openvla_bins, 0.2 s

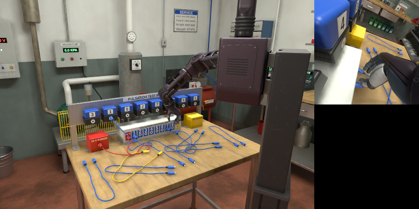R 93 99 1406, -23 85 46, 96 14 23, 23, tips 13 21 104, 17 57 105, 3 57 105, -11 57 102, -24 59 92. Base. Camera 1414, 0 -96 -28

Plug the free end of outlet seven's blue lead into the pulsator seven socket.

129 131 129 127 129 127 74 128 128 128 128 128 128 128 128 128 128 128 128 128 128 128 128 128 128
